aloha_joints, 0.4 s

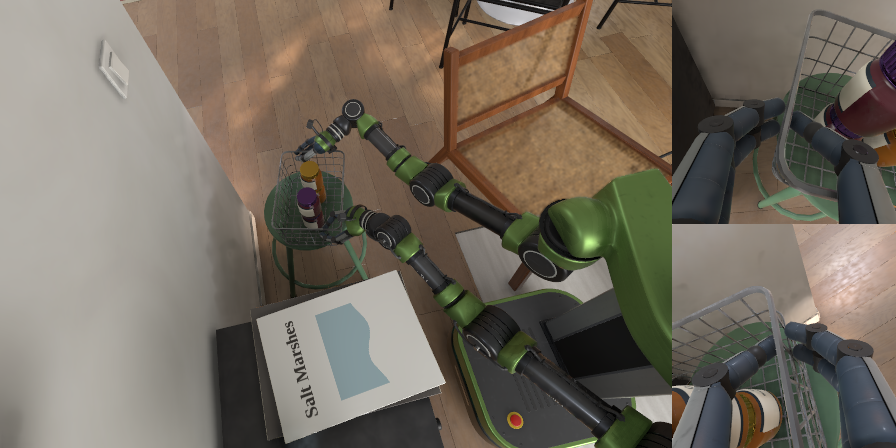R joints 61 64 39 75 -92 51, 632 -802 587, 79 -15 -59, -38 -88 -28, 5, tips 0 -10 144, 12 9 146, -12 15 146. L joints -61 64 40 -15 -35 133, 601 -493 588, 82 -14 -55, -9 -99 12, 4, tips 0 12 144, 12 -8 146, -12 -10 147. Torso joints 48. Camera 592 13 1623, -2 -45 -89, -97 21 -8
[-1.071, 1.119, 0.703, -0.256, -0.613, 2.317, 0.03, 0.000, 0.012, 0.144, 0.012, -0.008, 0.146, -0.012, -0.010, 0.147, 1.064, 1.122, 0.688, 1.310, -1.614, 0.893, 0.04, 0.000, -0.010, 0.144, 0.012, 0.009, 0.146, -0.012, 0.015, 0.146, 0.048]

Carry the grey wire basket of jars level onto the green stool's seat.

[-1.076, 1.166, 0.778, -0.227, -0.736, 2.279, 0.42, 0.000, 0.035, 0.145, 0.012, -0.034, 0.146, -0.012, -0.034, 0.146, 1.069, 1.169, 0.765, 1.318, -1.651, 1.015, 0.26, 0.000, -0.025, 0.145, 0.012, 0.024, 0.147, -0.012, 0.025, 0.147, 0.048]
